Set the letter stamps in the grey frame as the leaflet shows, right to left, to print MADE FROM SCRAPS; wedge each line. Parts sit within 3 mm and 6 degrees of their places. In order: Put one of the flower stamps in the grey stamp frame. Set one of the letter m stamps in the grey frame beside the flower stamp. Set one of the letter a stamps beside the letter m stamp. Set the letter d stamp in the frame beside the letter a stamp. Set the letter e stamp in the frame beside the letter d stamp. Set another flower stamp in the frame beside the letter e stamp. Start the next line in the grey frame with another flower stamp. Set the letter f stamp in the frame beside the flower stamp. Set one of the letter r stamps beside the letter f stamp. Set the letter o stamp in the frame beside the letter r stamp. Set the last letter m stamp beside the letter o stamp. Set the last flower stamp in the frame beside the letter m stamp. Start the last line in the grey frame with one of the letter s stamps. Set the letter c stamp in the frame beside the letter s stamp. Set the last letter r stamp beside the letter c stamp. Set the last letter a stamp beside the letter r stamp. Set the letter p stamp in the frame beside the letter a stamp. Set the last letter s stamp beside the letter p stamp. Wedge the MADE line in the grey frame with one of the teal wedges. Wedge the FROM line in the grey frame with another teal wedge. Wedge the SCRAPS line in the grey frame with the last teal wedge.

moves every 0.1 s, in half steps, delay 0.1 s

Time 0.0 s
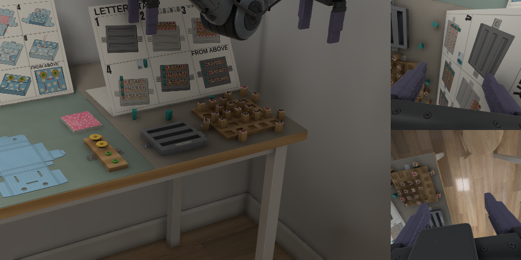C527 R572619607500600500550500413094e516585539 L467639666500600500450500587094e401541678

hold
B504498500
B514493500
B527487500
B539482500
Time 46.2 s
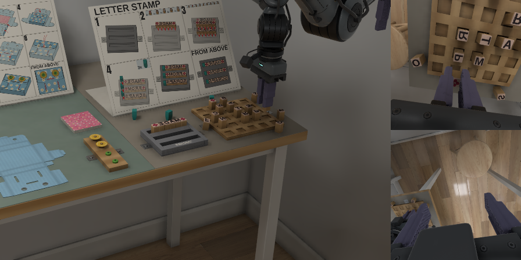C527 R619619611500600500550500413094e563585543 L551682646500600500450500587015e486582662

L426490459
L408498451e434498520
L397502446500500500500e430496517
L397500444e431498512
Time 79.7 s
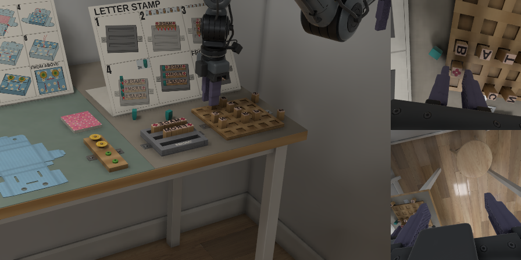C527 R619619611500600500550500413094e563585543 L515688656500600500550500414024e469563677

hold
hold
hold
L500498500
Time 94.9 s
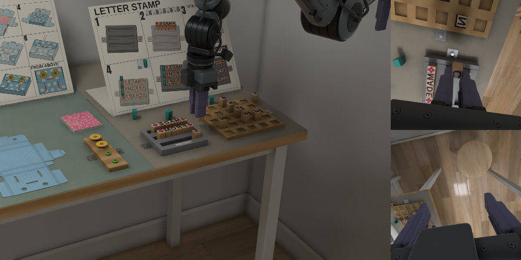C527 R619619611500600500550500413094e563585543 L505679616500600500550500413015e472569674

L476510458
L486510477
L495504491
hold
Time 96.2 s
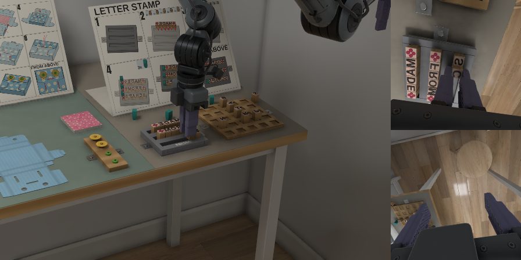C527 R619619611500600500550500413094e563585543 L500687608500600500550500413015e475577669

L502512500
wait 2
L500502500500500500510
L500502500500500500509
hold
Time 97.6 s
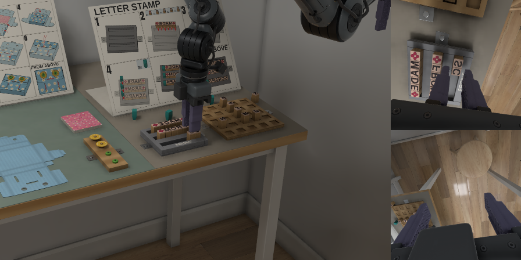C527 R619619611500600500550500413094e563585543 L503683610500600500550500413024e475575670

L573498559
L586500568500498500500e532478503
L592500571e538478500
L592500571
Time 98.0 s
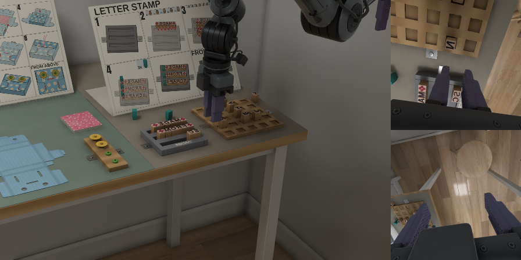C527 R619619611500600500550500413094e563585543 L518682623500600500550500414024e480570672

L579502562
L565504552
L545510536
L530512523
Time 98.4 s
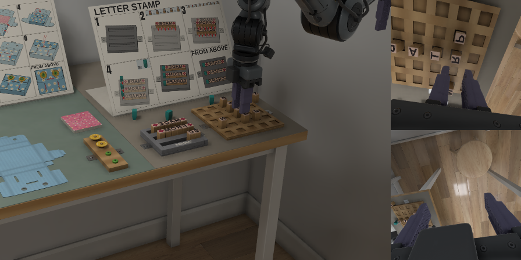C527 R619619611500600500550500413094e563585543 L537683638500600500551500414024e488568670

L515508511
hold
hold
hold
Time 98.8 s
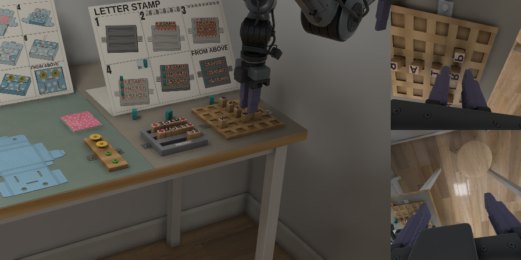C527 R619619611500600500550500413094e563585543 L540684640500600500551500414024e490568669

L498508500
L498516498
L498522498500502500500
L500524500500502500484
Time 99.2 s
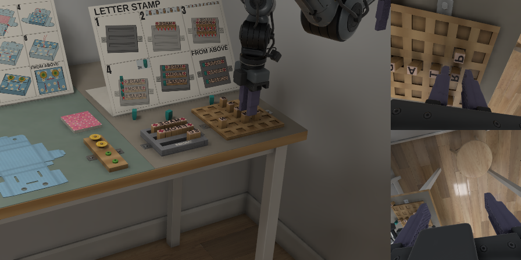C527 R619619611500600500550500413094e563585543 L540686639500600500550500414024e490569668

L500516500
hold
L500500500
hold
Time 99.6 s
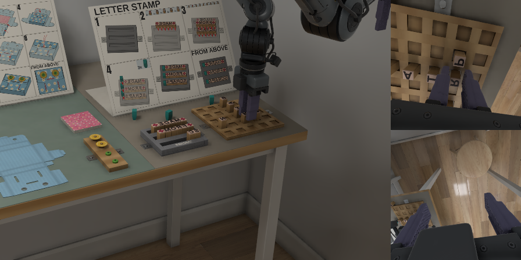C527 R619619611500600500550500413094e563585543 L540689639500600500550500413018e491571667

hold
L500498500
L500488500
L500476500500498500500
L498464500500492500500
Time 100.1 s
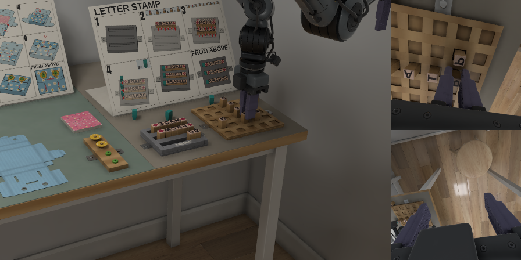C527 R619619611500600500550500413094e563585543 L540688639500600500550500413015e490571668

L494458495500484500500
L485464489500464500500
L476476482500442502500e479498510
L464490473500420502500e473510506
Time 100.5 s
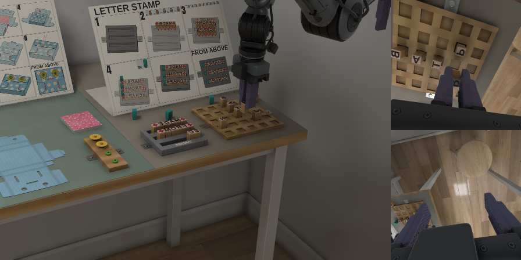C527 R619619611500600500550500413094e563585543 L538680638500600500563500422015e487568671

L455498466500406500500e460522502
L450502459500400500500e458524500
L449502461500398500500
L449500461500400500500
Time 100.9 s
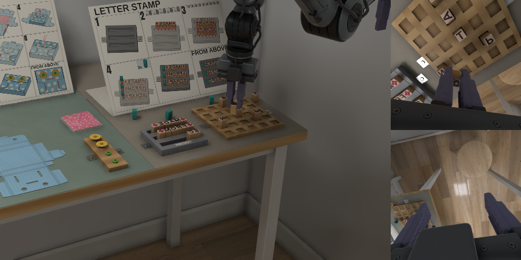C527 R619619611500600500550500413094e563585543 L529679631500600500598500480015e479571671

L447500461500400500500
L450500459500398500500
L450500459500398500500e467520491
L450500459500398500500
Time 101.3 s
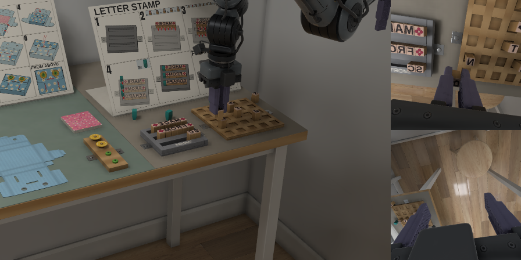C527 R619619611500600500550500413094e563585543 L516678621500600500578500563015e467578670

L449500461500400502500
L447502461500400502500
L449502461500400500500
L455502466500404500500e465516489
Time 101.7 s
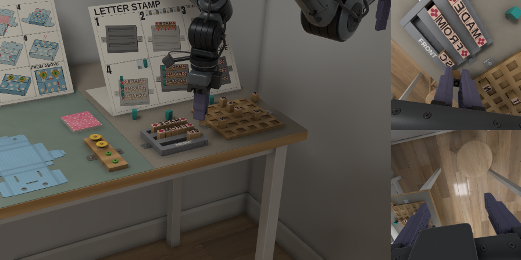C527 R619619611500600500550500413094e563585543 L506679613500600500521500598015e461582667

L464504473500414500500
L476508480500436500500
L483510486500458500500
L491508493500478500500
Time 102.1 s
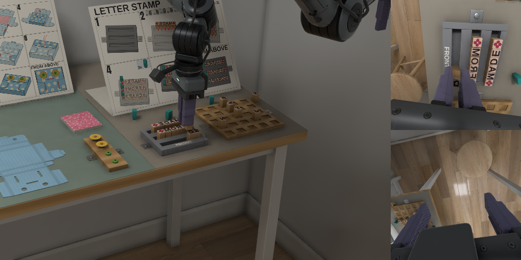C527 R619619611500600500550500413094e563585543 L498680607500600500459500591015e454585664

hold
hold
hold
L502512500
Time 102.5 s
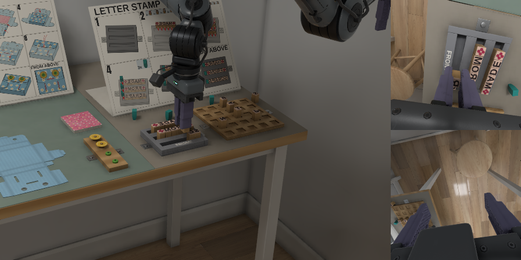C527 R619619611500600500550500413094e563585543 L497681606500600500450500587015e452586664

L502524502
L500526500
L500524500
L500520500
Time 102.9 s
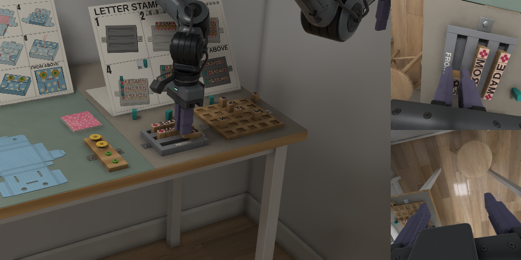C527 R619619611500600500550500413094e563585543 L497685606499600500450500587015e452587663

L500518500
L502514500
L502512500
hold
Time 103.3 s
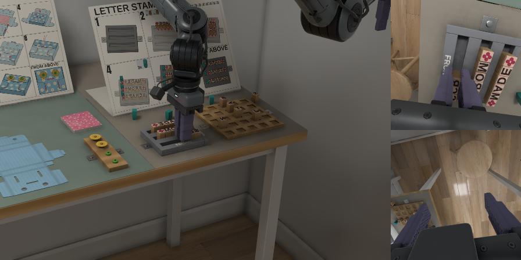C527 R619619611500600500550500413094e563585543 L497689606500600500450500587015e452588662

hold
L500504500500500500510
L500504500500500500509
hold
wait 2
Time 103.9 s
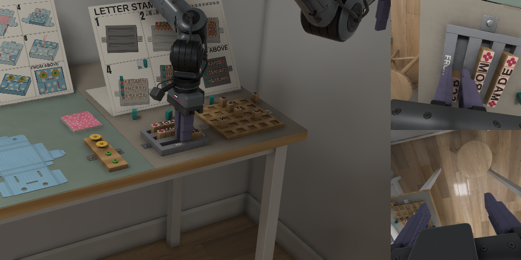C527 R619619611500600500550500413094e563585543 L497689606500600500450500587022e452588662

L500498500
L500496500
L500482500
L502468502
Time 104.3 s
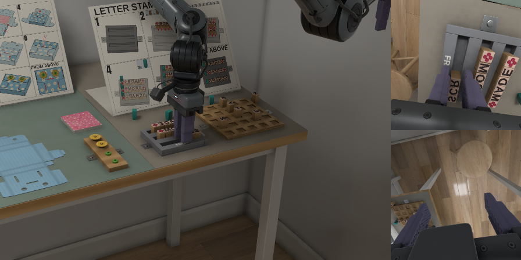C527 R619619611500600500550500413094e563585543 L497690606500600500450500587024e452588662

L507468511500510500500e509486513
L514474519500522500500e517482516
L527484537500538500500
L537492554500554500500
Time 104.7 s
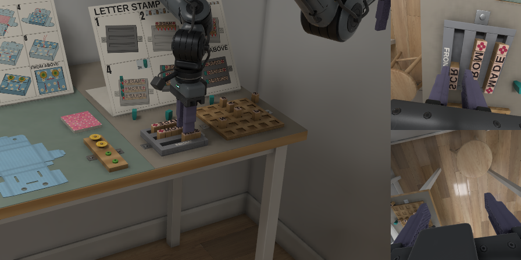C527 R619619611500600500550500413094e563585543 L499683608500600500458500591024e454585664

L550496571500568500500
L557498580500574500500
L560500584500574500500
L560500584500576500500
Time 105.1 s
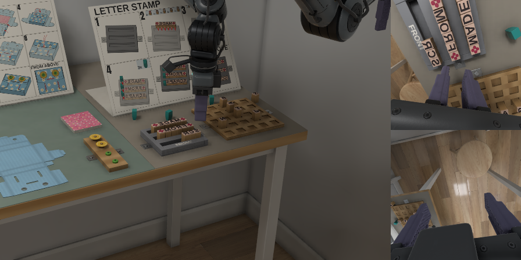C527 R619619611500600500550500413094e563585543 L509682623500600500506500600024e459579669

L560500584500576500500e541472516
L559500582500576500500
L553502573500572500500
L543506560500564500500
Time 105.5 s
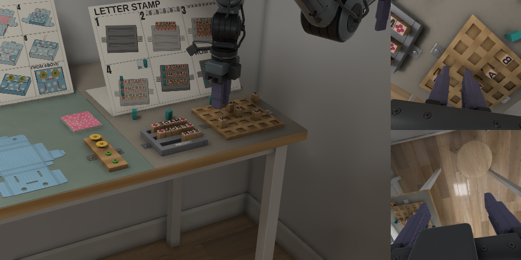C527 R619619611500600500550500413094e563586543 L523682642500600500560500580024e467573673

L530510543500548500500
L520510526502532498500
L511508511502516498500
L502504504
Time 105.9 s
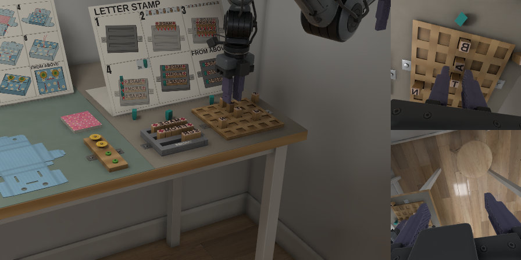C527 R619619611500600500550500413094e563586543 L530684652500600500586500552024e472572673

L500500502500500500500
hold
hold
L498508498
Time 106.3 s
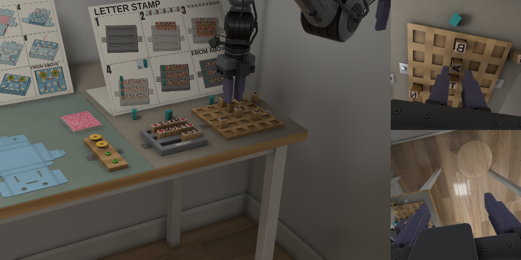C527 R619619611500600500550500413094e563586543 L530684653500600500587500550024e473572673

L498516498
L500522498
L502524500500500500484
L500516500
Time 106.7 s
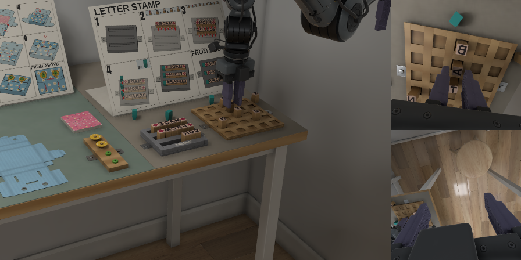C527 R619619611500600500550500413094e563586543 L530688652500600500587500550024e473573672

hold
hold
hold
hold
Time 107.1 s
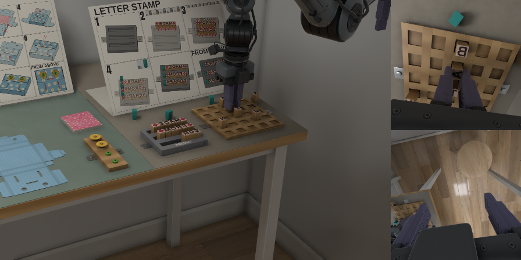C527 R619619611500600500550500413094e563586543 L530689652500600500587500550015e474574671

L500498500
L500488500
L500476500
L498464498500506500500
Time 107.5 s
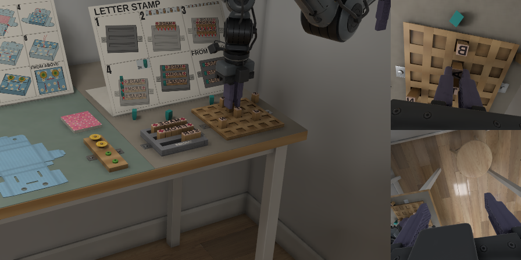C527 R619619611500600500550500413094e563586543 L530687652500600500587500550015e474574671

L493458491500514500500
L480464474500528500500
L464478454500546502500e487482511
L448490431500564502500e487488507
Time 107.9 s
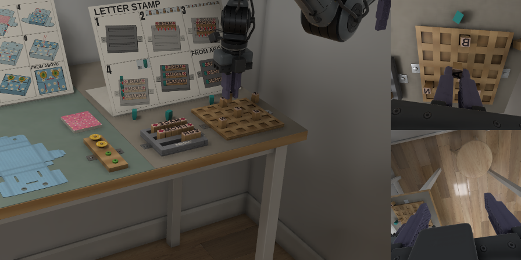C527 R619619611500600500550500413094e563586543 L527679648500600500594500535015e470570674

L438496416500576500500e486496503
L428502407498580500500
L425502404498580500500
L425500404500580500500
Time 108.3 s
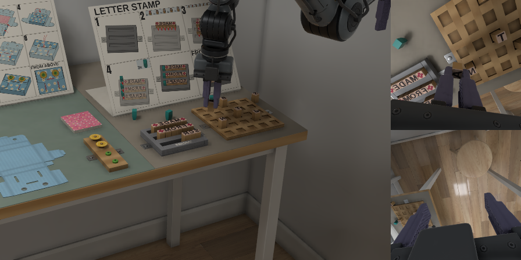C527 R619619611500600500550500413094e563585543 L512679629500600500597500477015e468569675

L428500407500578500500
L437502418500574502500e519520490
L448504431498568500500
L465508450498552500500
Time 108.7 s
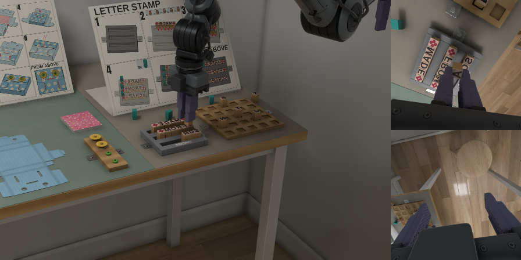C527 R619619611500600500550500413094e563585543 L498679610500600500568500426015e469573672

L475510469500534500500
L489506485500516500500
L496502496
hold
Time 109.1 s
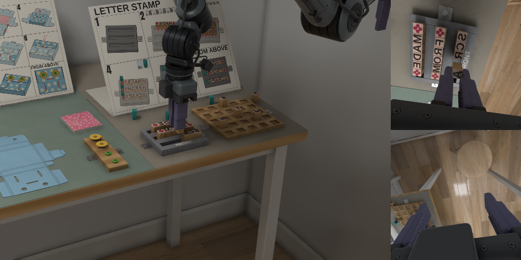C527 R619619611500600500550500413094e563585543 L493680604500600500550500413015e471576670

hold
L500512500
L500524500
L500526500
L502524502
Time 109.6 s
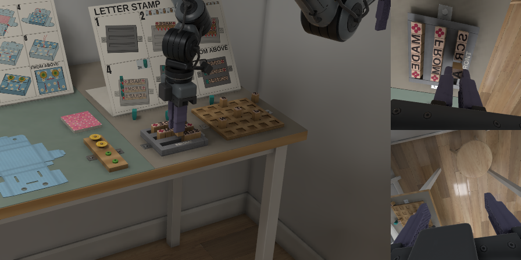C527 R619619611500600500550500413094e563585543 L493683604500600500550500414015e471577670

L502520500
L502518498
L500516500
L500512502
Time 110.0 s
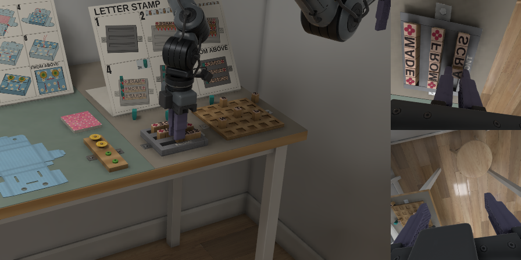C527 R619619611500600500550500413094e563585543 L493688604500600500550500414015e471579668

hold
hold
L500502502500500500510
L500502500500500500509
hold
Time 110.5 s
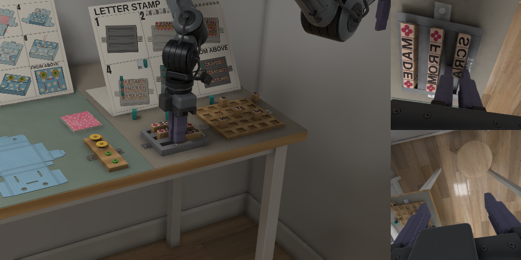C527 R619619611500600500550500413094e563585543 L493689604500600500550500413015e471579668

hold
hold
hold
L502496502
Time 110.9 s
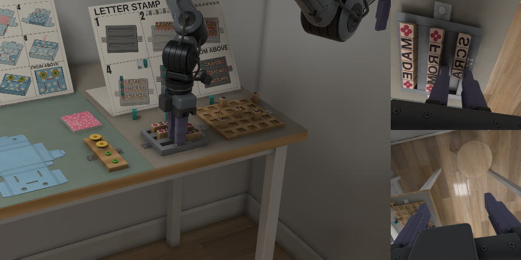C527 R619619611500600500550500413094e563585543 L493690604500600500550500414024e471580668

L502482502
L502470502
L509470507
L523474516
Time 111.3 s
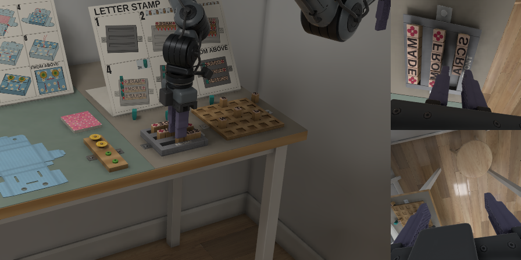C527 R619619611500600500550500413094e563585543 L494685604500600500550500413024e471578669

L543482532
L564492546e527478509
L583498560e535476507
L594500569
